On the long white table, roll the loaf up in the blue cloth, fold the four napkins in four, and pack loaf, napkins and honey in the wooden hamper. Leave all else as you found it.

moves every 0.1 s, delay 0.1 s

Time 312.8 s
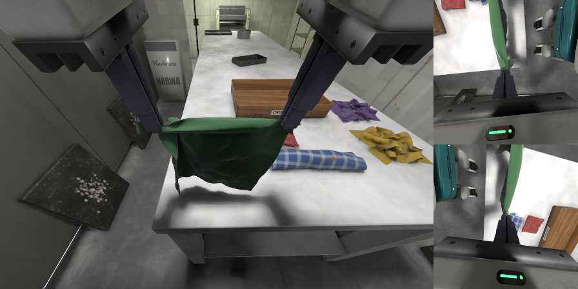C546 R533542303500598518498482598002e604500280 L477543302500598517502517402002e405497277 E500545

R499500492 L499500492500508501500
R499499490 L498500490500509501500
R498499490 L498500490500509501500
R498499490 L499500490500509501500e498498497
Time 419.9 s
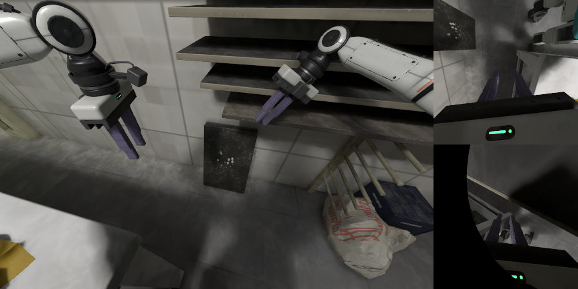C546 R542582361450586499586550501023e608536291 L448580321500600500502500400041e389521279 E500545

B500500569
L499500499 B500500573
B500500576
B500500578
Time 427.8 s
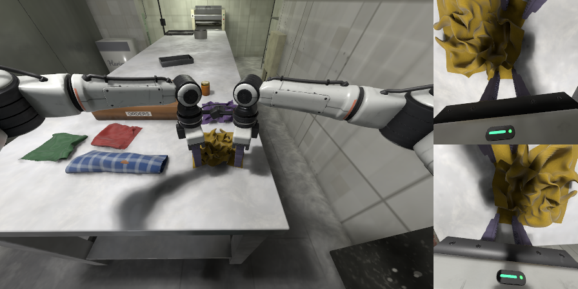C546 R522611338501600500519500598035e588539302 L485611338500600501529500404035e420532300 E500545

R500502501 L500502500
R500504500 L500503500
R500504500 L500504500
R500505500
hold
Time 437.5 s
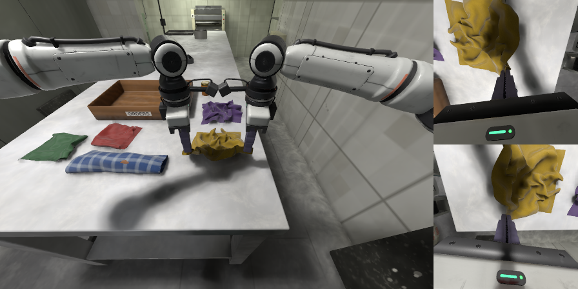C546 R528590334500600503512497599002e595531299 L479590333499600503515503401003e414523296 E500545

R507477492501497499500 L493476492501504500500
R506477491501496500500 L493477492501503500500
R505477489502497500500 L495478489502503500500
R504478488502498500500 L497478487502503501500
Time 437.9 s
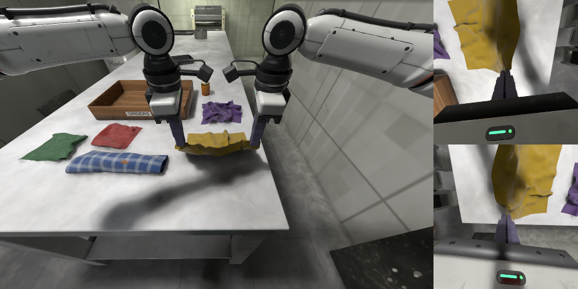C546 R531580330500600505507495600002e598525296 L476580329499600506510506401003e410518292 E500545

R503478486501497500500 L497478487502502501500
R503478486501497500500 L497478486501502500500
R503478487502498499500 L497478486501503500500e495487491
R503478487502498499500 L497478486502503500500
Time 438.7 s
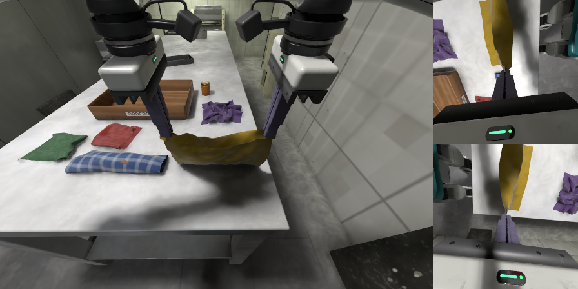C546 R534560318500599512499488599002e603514290 L473560317499599512502512401003e405508285 E500545

R502481483501500500500e504487491 L498481483502500500500
R502482482502500500500e504485488 L498482482502500500500
R501482481502500500500e504481485 L499482481
R501482480501500500500e503483487 L499482481501500500500
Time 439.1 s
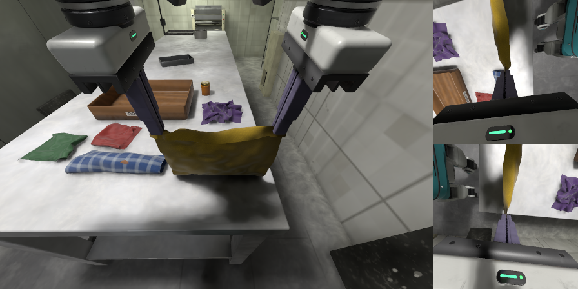C546 R535551310500599515499485599002e605507285 L473551309499599515502515401003e403504281 E500545

R501482481501500500500 L499482481502500500500
R502484483502500500500 L498484482
R501490490 L499490489
L500497497500500500500
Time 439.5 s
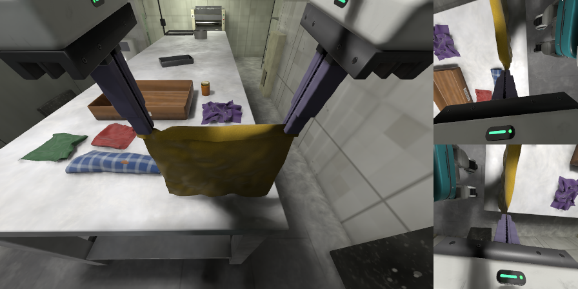C546 R535544302500598518499482598002e606501280 L472544301499599517502517401003e402500277 E500545

R500500501
L500500501
hold
hold
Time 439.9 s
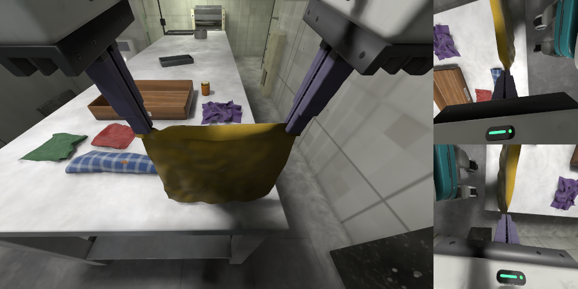C546 R535544302500599517499483599002e606501279 L472544301499599517502517402003e402500277 E500545

hold
hold
hold
hold
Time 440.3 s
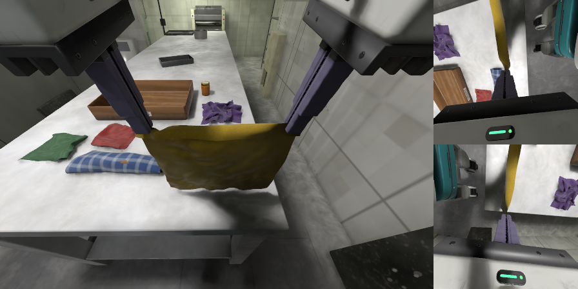C546 R535544302500599517499483599002e606501279 L472544301499599517502517401003e402500277 E500545

hold
hold
hold
hold
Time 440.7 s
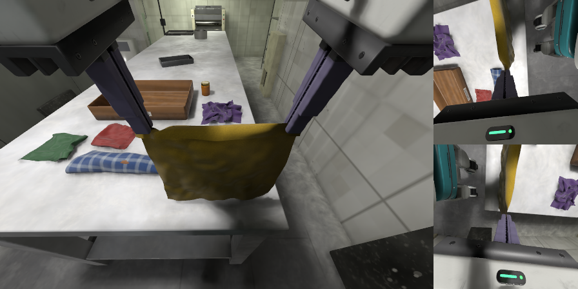C546 R535544302500599517499483599002e606501279 L472544301499599517502517401003e402500277 E500545

hold
hold
hold
hold
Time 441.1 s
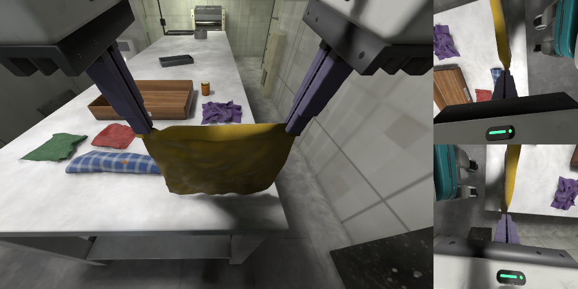C546 R535544302500599517499483599002e606501279 L472544301499599517502517401003e402500277 E500545

hold
hold
hold
hold
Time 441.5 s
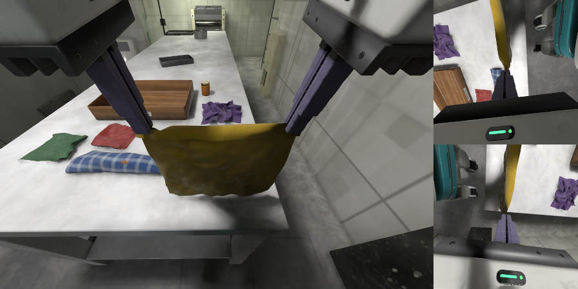C546 R535544302500599517499483599002e606501279 L472544301499599517502517401003e402500277 E500545

hold
hold
hold
hold
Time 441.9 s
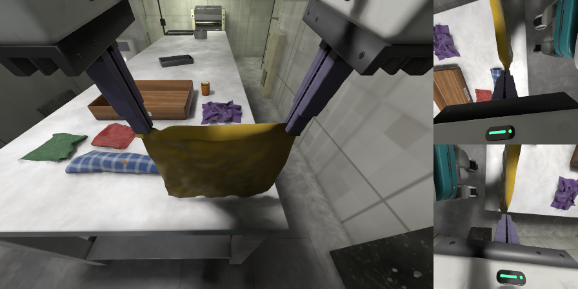C546 R535544302500599517499483599002e606501279 L472544301499599517502517401003e402500277 E500545

hold
hold
hold
hold
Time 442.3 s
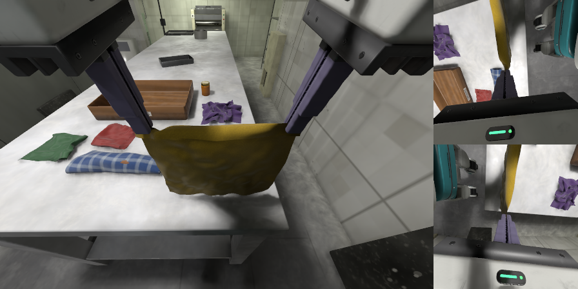C546 R535544302500599517499483599002e606501279 L472544301499599517502517401003e402500277 E500545

hold
hold
hold
hold
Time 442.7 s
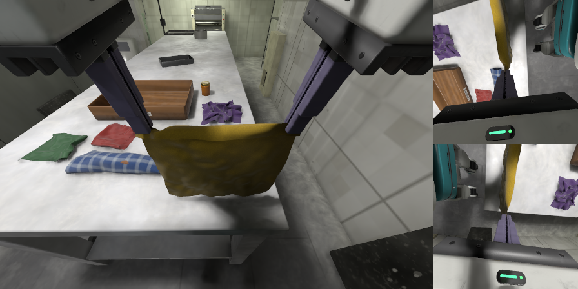C546 R535544302500599517499483599002e606501279 L472544301499599517502517401003e402500277 E500545

R500503492 L500503493
R500506484 L500506485
R500508483500499500500 L500508483
R500511486 L500511486500501500500
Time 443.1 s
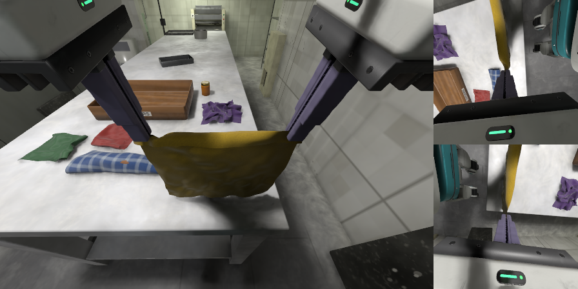C546 R535546298500598517499483598002e607501279 L472546297499598517502517402003e401500276 E500545

R500514492 L500514492
R500516498 L500516498
R501516505 L500516505e498505501
R500515510e502506502 L500516510
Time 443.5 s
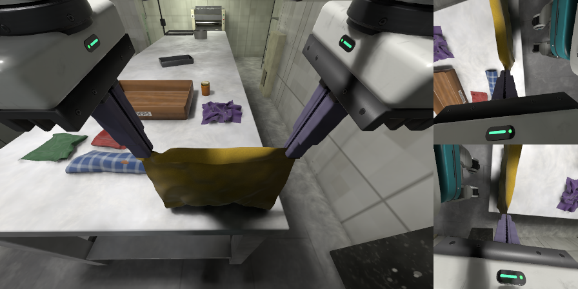C546 R535552295500599517498483599002e608503279 L472552295499598517501517402003e400501276 E500545

R500515512 L500514513
R500514513 L499513514
R500513514 L500513514
R500513515 L500513514
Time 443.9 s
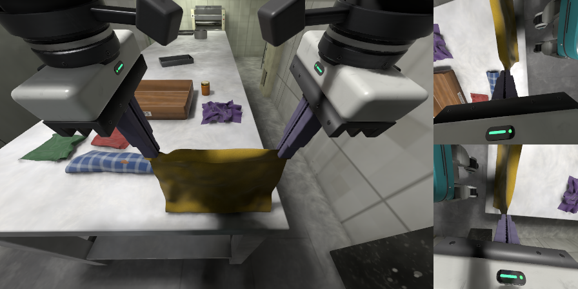C546 R535558301500599517498483599002e609506281 L472558300499599517501517401003e399504278 E500545

R500512515 L500513514
R500512515 L500512515
R500512515 L500512515
R500512515 L500512515
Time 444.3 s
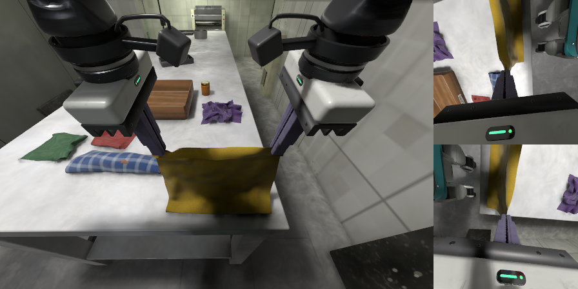C546 R535564307500599517498483599002e609509283 L472564307499599517501517401003e399508281 E500545

R500511515 L500512515
R500512515 L500512516
R500512515 L500512515
R500512515 L500511515
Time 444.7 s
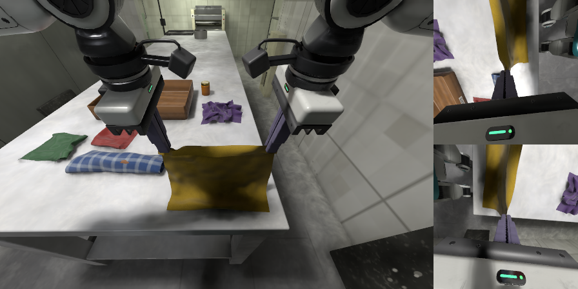C546 R535569314500599517498483599002e608513285 L472569313499599517501517401003e400511283 E500545

R500511515e498503503 L500511515e502503503
R500512515 L500512515
R500512515 L500512515
R500512515 L500512515
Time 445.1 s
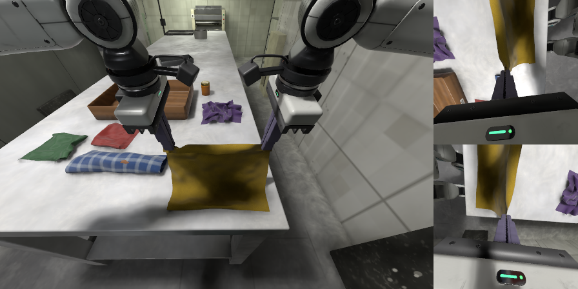C546 R535574321500599517498483599002e607515287 L472574320499599517501517401003e401513285 E500545

R500512516 L500512516
R501512515 L500511516
R501511515 L500512515
R500511515 L500512515
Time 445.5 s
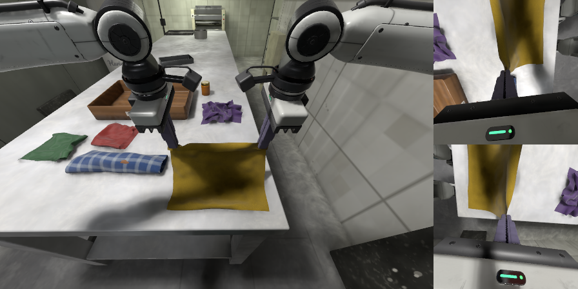C546 R535580327500599517498483599002e606518290 L472579327499599517501517401003e402517287 E500545

R499512515 L500512515
R500512515 L500511515
R500509516 L500509516
R500507517 L500507517
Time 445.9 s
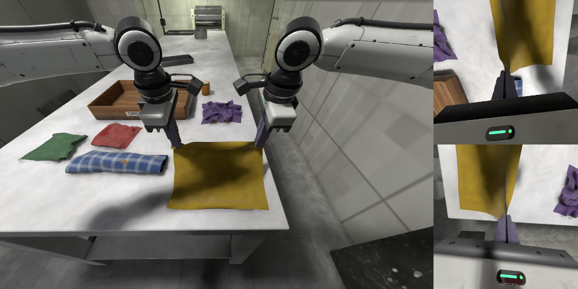C546 R535585334500599517498483599002e604521292 L472585334499599517501517401003e404520290 E500545

R500505519 L500505518
R500503519e492499504 L500503519e507500504
R500502519 L500502519e507500504
R500502519 L500502519e507501504
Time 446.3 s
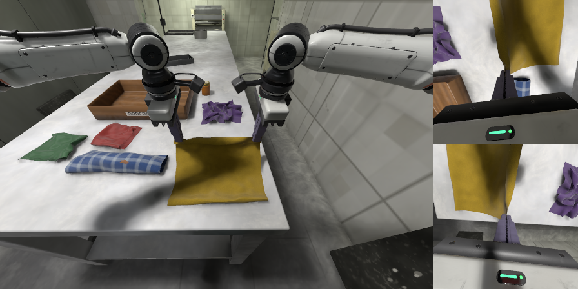C546 R535587342500599516499484599002e601523294 L472586342500599517501517401003e407521292 E500545

R500502519 L500502519
R500503519 L500502520
R500502519 L500502519
R500502518 L500503517
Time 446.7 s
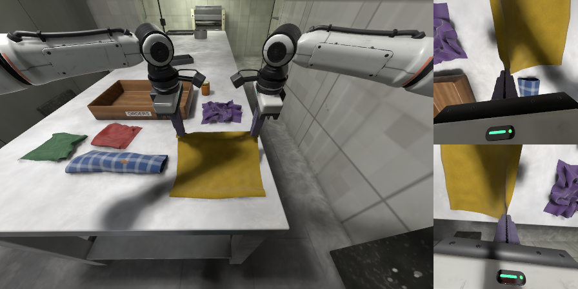C546 R535588351500599516498484599002e597524296 L472588350500599517501517401003e411522294 E500545

R500501511 L500501511
L500500504
hold
hold
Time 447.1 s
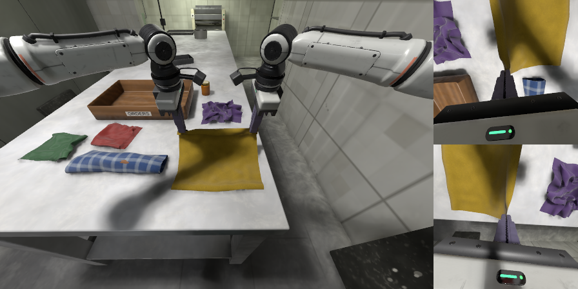C546 R535588355500599517498483599002e595525298 L472588354500599517501517401003e413523296 E500545

hold
R500499505 L500499505
R500498510 L500498510
R500498511 L500498511
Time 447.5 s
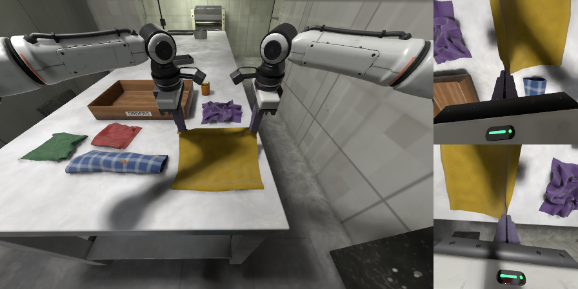C546 R535588356500599517499483599002e594525298 L471588356500599517501517401003e414524296 E500545

R500498511 L500498511501500500500
R500497512501500500500 L499497511
R499497512 L499497511
R500498512 L500498512
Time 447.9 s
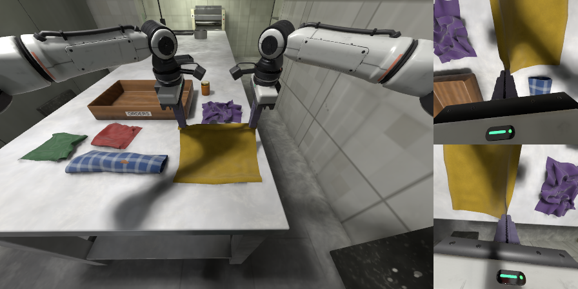C546 R535587361500599517499483598002e591525299 L471587361500598518501518402003e416524297 E500545

R500498511 L500498512
R500497511 L500498511500499500500
R500497511501501499500 L500498510
R500499507 L500498507
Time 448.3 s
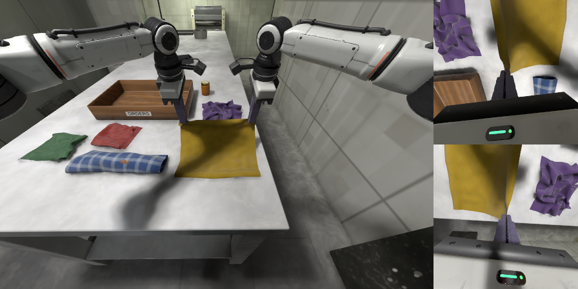C546 R535585366500598517499483598002e587525300 L471586365500598517502517402003e420524299 E500545

L500499503501500500500
L500500500
hold
hold
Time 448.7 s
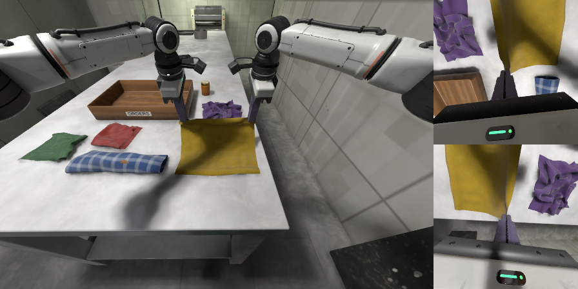C546 R534585367501598518499482598002e586525301 L471586367500598518502518402003e421525299 E500545

R500492492 L500491492e496492497
R500483484 L500483484e491487494
R500479481500499501500 L500480481e490489494
R500481481 L500481481e491489494
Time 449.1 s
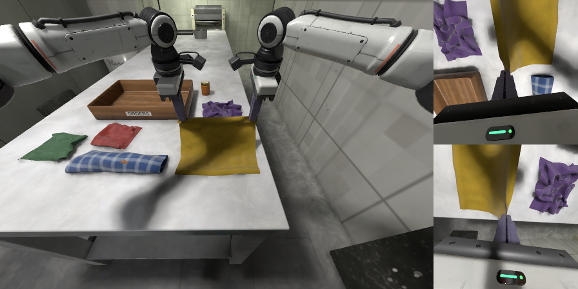C546 R534581363500598518499482598002e588523300 L471581362500598518502518402003e419522298 E500545

R500482482499500500500 L499482482499500500500
R500481481e506487493 L500481481
R500480481 L500481481
R500481481 L500481481
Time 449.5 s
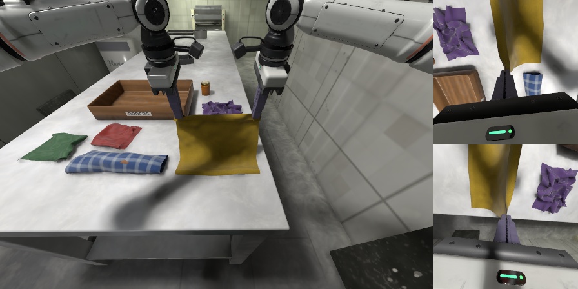C546 R535572355500598518499482598002e593518297 L471572354500598518502518402003e415517294 E500545

R500482482 L500481481
R500482481 L500482481
R500483480 L500483480
R500484479 L500484479e494489492
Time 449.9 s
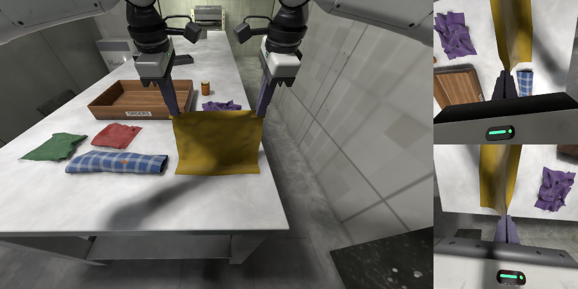C546 R535564346500598518499482598002e596514294 L471564345500598518502518402003e411513291 E500545

R500484479 L500484479e494489492
R500484478 L500485478e495491493
R500485478499500501500 L500484478e496491493
R500484479 L500484479e496491493
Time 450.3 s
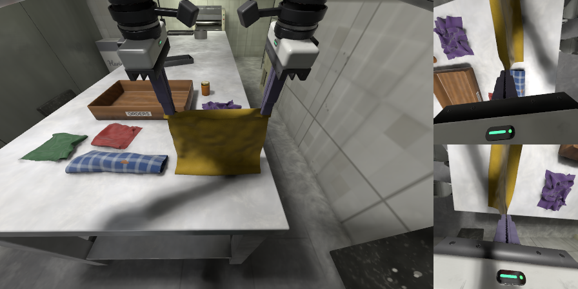C546 R535557337500598518499482598002e599511290 L471557336500598518502518402003e409509288 E500545

R500484479 L501484479e496492493
R500485478 L500485478e496492493
R500485478 L500486478e496492492
R500486478 L500486478
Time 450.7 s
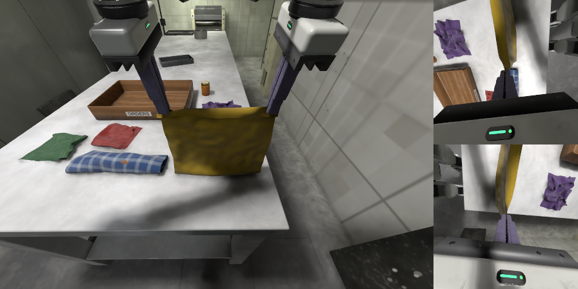C546 R535551327499598518499482598002e601507287 L472551326500598518502518402003e406506284 E500545

R500489476 L500488476
R500490476e504491491 L500490475
R500492475 L500492475
R500492474 L500492475
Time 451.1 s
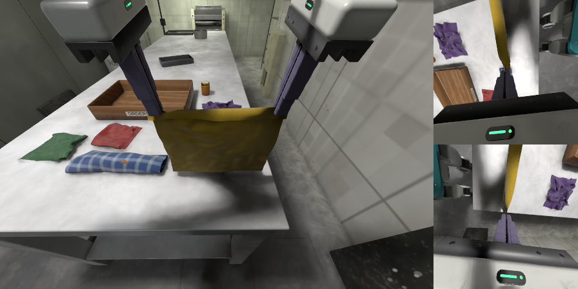C546 R535545317499598518499482598002e603504284 L472545316500598518502518402003e404502281 E500545

R500492475 L500492475
R500492475 L500492475e496492491
R500495474 L500495474e496492491
R500497474 L500498473e496495492
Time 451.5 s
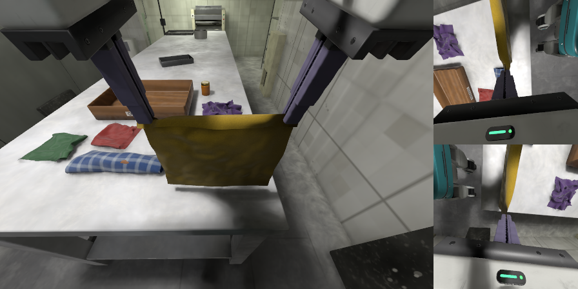C546 R535542305499598518499482598002e605501280 L472542305500598518502518402003e403500277 E500545

R500499474 L500500474e496496493
R500500475 L500500476e497496493
R500500485 L500500485e498497496
R500500495 L500500495
